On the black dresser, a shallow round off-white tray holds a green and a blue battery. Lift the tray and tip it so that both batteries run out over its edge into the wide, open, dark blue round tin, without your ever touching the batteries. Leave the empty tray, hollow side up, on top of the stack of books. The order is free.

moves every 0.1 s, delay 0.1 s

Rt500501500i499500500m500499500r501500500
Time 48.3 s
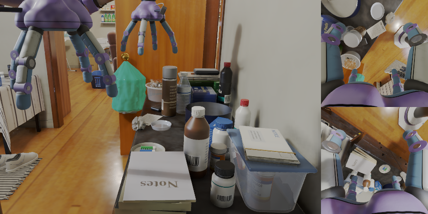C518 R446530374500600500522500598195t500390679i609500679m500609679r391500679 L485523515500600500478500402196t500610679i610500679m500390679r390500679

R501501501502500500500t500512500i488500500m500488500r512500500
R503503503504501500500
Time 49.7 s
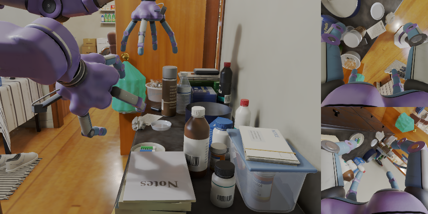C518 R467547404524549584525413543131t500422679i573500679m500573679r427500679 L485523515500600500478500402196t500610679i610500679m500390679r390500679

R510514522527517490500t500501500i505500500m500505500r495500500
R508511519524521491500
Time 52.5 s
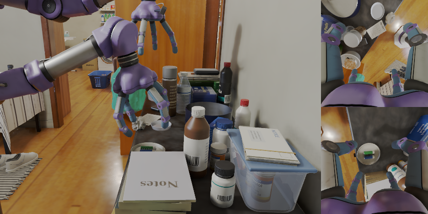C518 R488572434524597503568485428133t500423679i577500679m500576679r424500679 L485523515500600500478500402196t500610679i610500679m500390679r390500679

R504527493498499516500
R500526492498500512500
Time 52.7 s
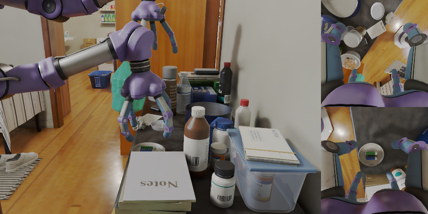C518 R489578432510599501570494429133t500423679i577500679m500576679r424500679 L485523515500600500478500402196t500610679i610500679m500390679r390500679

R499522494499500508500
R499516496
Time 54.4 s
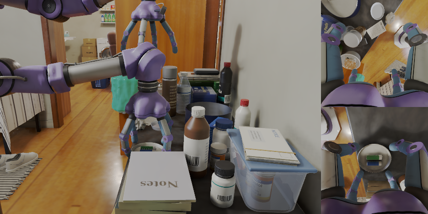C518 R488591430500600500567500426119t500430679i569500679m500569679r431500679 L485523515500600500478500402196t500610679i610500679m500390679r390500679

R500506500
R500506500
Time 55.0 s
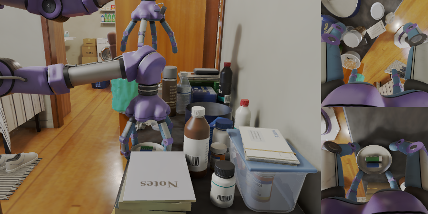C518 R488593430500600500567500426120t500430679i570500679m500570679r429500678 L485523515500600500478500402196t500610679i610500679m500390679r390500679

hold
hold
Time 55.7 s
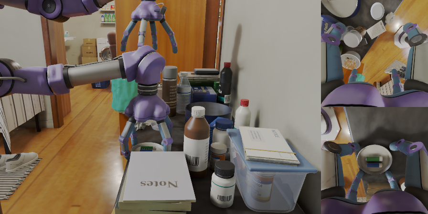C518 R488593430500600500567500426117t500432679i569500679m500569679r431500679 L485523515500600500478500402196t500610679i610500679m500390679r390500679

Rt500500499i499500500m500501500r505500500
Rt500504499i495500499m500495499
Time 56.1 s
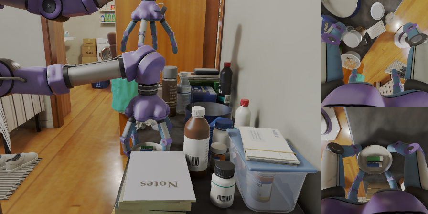C518 R488593430500600500567500426105t500439679i562500679m500563679r438500679 L485523515500600500478500402196t500610679i610500679m500390679r390500679

Rr514500497
Rr513500498
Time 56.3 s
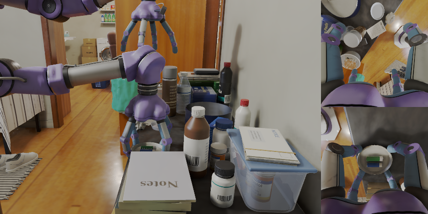C518 R488593430500600500567500426103t500440679i562500679m500562679r439500679 L485523515500600500478500402196t500610679i610500679m500390679r390500679

Rt500510498
hold
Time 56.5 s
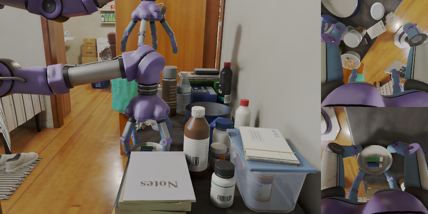C518 R488593430500600500567500426103t500440679i561500679m500562679r439500678 L485523515500600500478500402196t500610679i610500679m500390679r390500679

hold
R500497500
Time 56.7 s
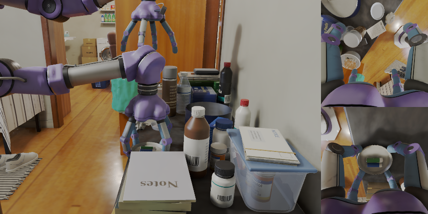C518 R488593430500600500567500426103t500440679i561500679m500562679r439500679 L485523515500600500478500402196t500610679i610500679m500390679r390500679

R500492500
R501484500
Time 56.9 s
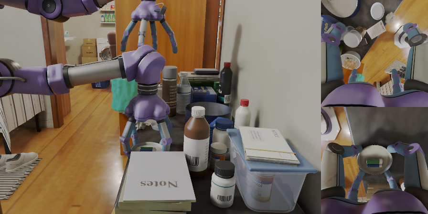C518 R488593430500600500567500426103t500440679i561500679m500562679r439500679 L485523515500600500478500402196t500610679i610500679m500390679r390500679

R502477501
R503469503502503500500
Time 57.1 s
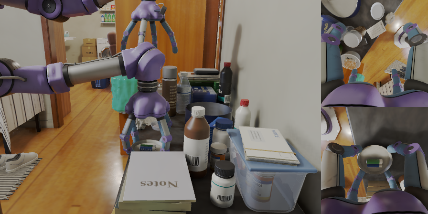C518 R488590430500600500567500426103t500440679i561500679m500562679r439500679 L485523515500600500478500402196t500610679i610500679m500390679r390500679

R504462505505506500500
R508455508509509499500
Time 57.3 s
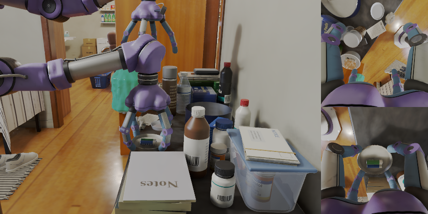C518 R489584430501600501566500425103t500440679i561500679m500562679r439500679 L485523515500600500478500402196t500610679i610500679m500390679r390500679

R512451512511511499500
R518451519513513498500
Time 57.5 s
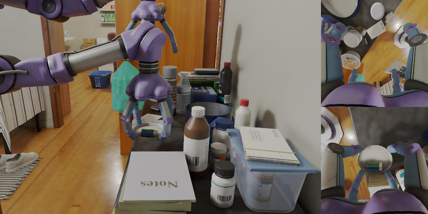C518 R490575432502600507561504421103t500440679i561500679m500562679r439500679 L485523515500600500478500402196t500610679i610500679m500390679r390500679

R522456526515514497500
R527463531516516496500
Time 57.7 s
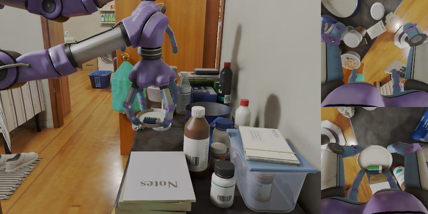C518 R495562438506598518551513415103t500440679i561500679m500562679r439500679 L485523515500600500478500402196t500610679i610500679m500390679r390500679

R530470534516517495500
R532478537515517493500
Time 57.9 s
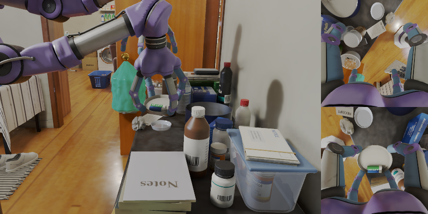C518 R499556443509596526544519412103t500440679i561500679m500562679r439500679 L485523515500600500478500402196t500610679i610500679m500390679r390500679

R533485539515517492500
R534492542515517490500
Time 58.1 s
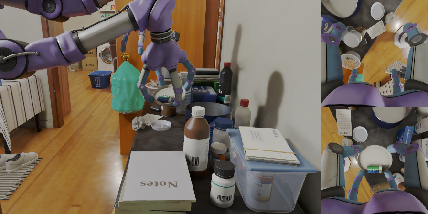C518 R506551451517592534534527410103t500440679i561500679m500562679r439500679 L485523515500600500478500402196t500610679i610500679m500390679r390500679

R535498543514517489500
R536503544513516488500
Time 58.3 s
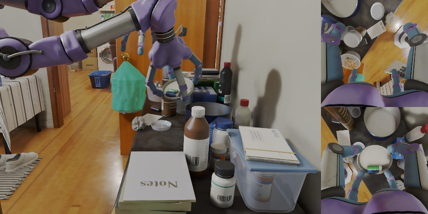C518 R514548460527587541525535410103t500440679i561500679m500562679r439500679 L485523515500600500478500402196t500610679i610500679m500390679r390500679

R536508543512516488500
R534513542510515489500i486499497r513501497
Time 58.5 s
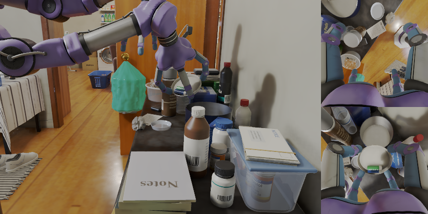C518 R521549469538581545517542411103t500440679i561500679m500562679r439500679 L485523515500600500478500402196t500610679i610500679m500390679r390500679

R532516540508513489500
R527517534506510491500
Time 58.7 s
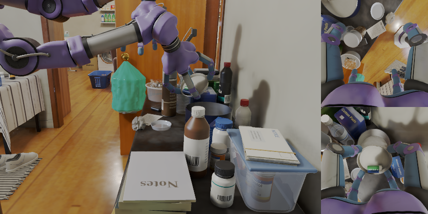C518 R529551478548574547510548413103t500440679i561500679m500562679r439500679 L485523515500600500478500402196t500610679i610500679m500390679r390500679

R521517527504507493500
R515512518502504495500
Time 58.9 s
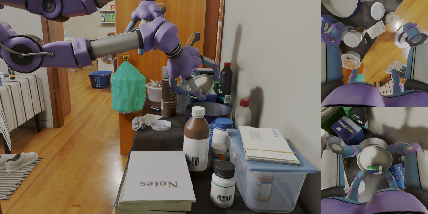C518 R535554485556569546507552415103t500440679i561500679m500562679r439500678 L485523515500600500478500402196t500610679i610500679m500390679r390500679

R508508511501503497500
R504504504
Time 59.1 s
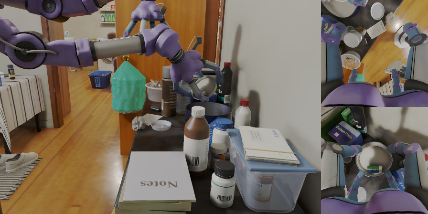C518 R539557490559566546506554416103t500440679i561500679m500562679r439500678 L485523515500600500478500402196t500610679i610500679m500390679r390500679

hold
R500501500
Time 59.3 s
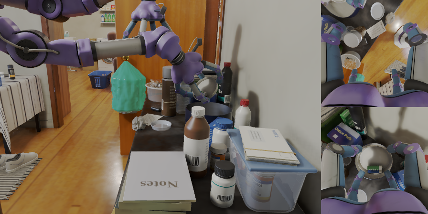C518 R540557491561565545505554416103t500440679i561500679m500562679r439500678 L485523515500600500478500402196t500610679i610500679m500390679r390500679

hold
hold
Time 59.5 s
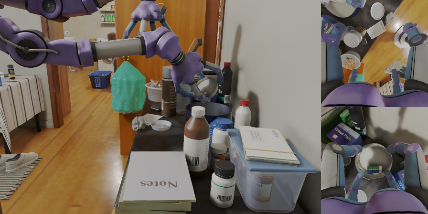C518 R540557491561565545505554416103t500440679i561500679m500562679r439500678 L485523515500600500478500402196t500610679i610500679m500390679r390500679

R500500500501500497500
R501499501503500495500
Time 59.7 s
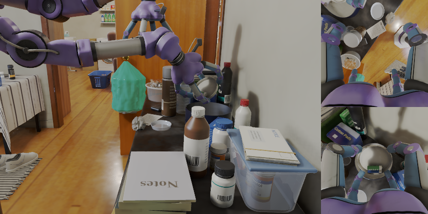C518 R540558491561565545505554416103t500440679i561500679m500562679r439500678 L485523515500600500478500402196t500610679i610500679m500390679r390500679

R503498502506500492500
R505497504508500489500
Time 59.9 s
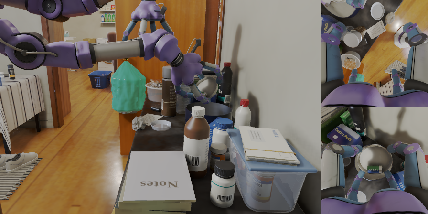C518 R540557491563562546507555417103t500440679i561500679m500562679r439500678 L485523515500600500478500402196t500610679i610500679m500390679r390500679

R507497506510500487500
R509496507510499486500
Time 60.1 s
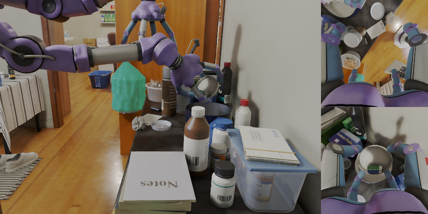C518 R541557492567555550511559420103t500440679i561500679m500562679r439500678 L485523515500600500478500402196t500610679i610500679m500390679r390500679

R510497507510499486500
R509499507510500487500
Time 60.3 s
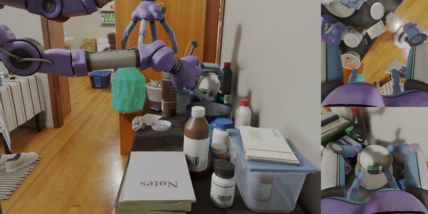C518 R544555494572544554518563425103t500440679i561500679m500562679r439500678 L485523515500600500478500402196t500610679i610500679m500390679r390500679

R507499505509501488500
R505499504507500490500
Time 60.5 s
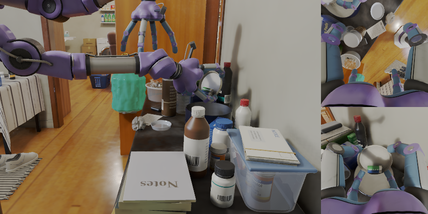C518 R546554495575533557524567429103t500440679i561500679m500562679r439500678 L485523515500600500478500402196t500610679i610500679m500390679r390500679

R504500503506500491500
R502499501506500491500
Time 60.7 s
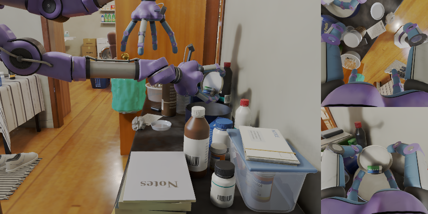C518 R547554496578524558529568433103t500440679i561500679m500562679r439500678 L485523515500600500478500402196t500610679i610500679m500390679r390500679

R499500499506500492500
R498500498506500492500
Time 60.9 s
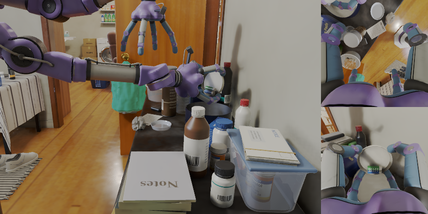C518 R548554497579517559533569436103t500440679i561500679m500562679r439500678 L485523515500600500478500402196t500610679i610500679m500390679r390500679

R497501498506500491500
R496501498507500491500
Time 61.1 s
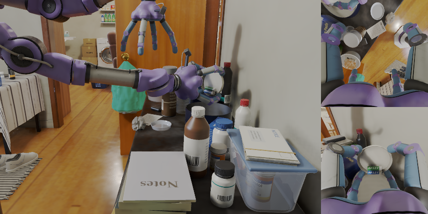C518 R547554496580510560537570439103t500440679i561500679m500562679r439500678 L485523515500600500478500402196t500610679i610500679m500390679r390500679

R496501497507500492500
R497499498506500492500
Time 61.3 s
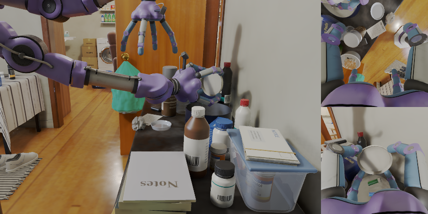C518 R546554496580502560541570442103t500440679i561500679m500562679r439500678 L485523515500600500478500402196t500610679i610500679m500390679r390500679

R498499498504500494500
R499500498503500496500
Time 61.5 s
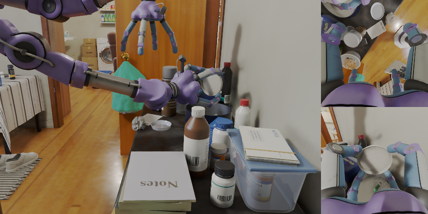C518 R546553495580494560546570446103t500440679i561500679m500562679r439500678 L485523515500600500478500402196t500610679i610500679m500390679r390500679

R499499498
R500499499501500499500
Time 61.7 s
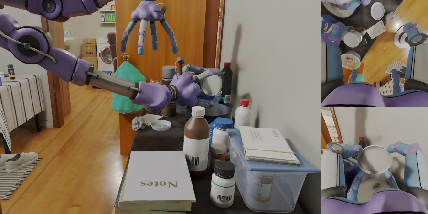C518 R545554495580491560547570447103t500440679i561500679m500562679r439500678 L485523515500600500478500402196t500610679i610500679m500390679r390500679

R499501500
hold
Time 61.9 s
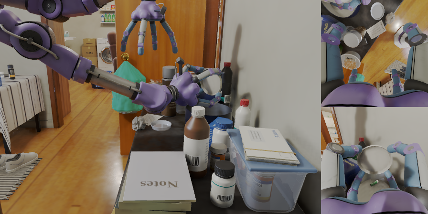C518 R545553495580490559548570447103t500440679i561500679m500562679r439500678 L485523515500600500478500402196t500610679i610500679m500390679r390500679

hold
hold
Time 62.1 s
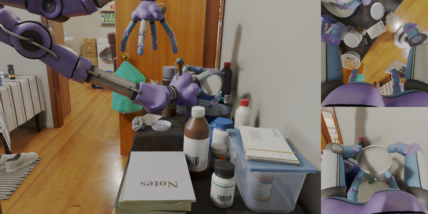C518 R545553495580490559548570447103t500440679i561500679m500562679r439500678 L485523515500600500478500402196t500610679i610500679m500390679r390500679

hold
hold
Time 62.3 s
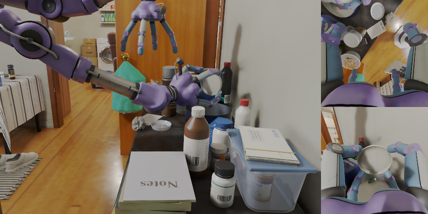C518 R545553495580490559548570447103t500440679i561500679m500562679r439500678 L485523515500600500478500402196t500610679i610500679m500390679r390500679

hold
hold
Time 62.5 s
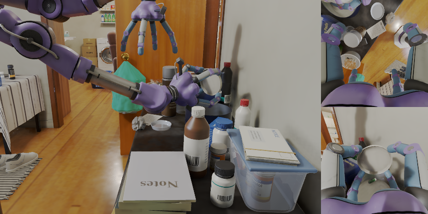C518 R545553495580490559548570447103t500440679i561500679m500562679r439500678 L485523515500600500478500402196t500610679i610500679m500390679r390500679

R501495497499499498500
R503489494498498496500
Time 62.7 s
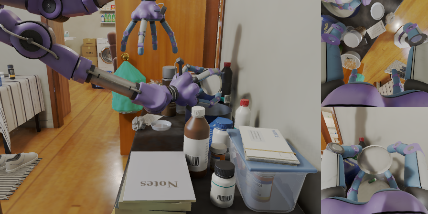C518 R545553495580490559548570447103t500440679i561500679m500562679r439500678 L485523515500600500478500402196t500610679i610500679m500390679r390500679

R505479489497497493500
R506469486495494490500
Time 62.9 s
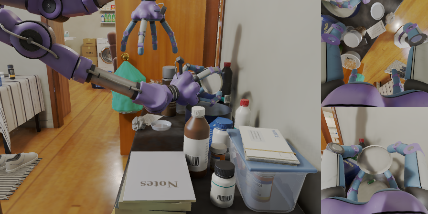C518 R546551493579489561550568447103t500440679i561500679m500562679r439500678 L485523515500600500478500402196t500610679i610500679m500390679r390500679

R505456479492490486500
R503448474488486484500
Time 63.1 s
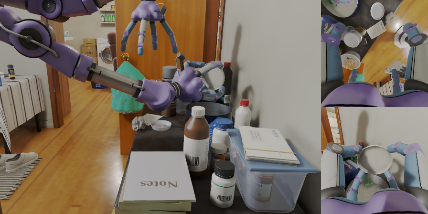C518 R547545491576486564557563447103t500440679i561500679m500562679r439500678 L485523515500600500478500402196t500610679i610500679m500390679r390500679

R499446468483483486500
R495448463480481489500
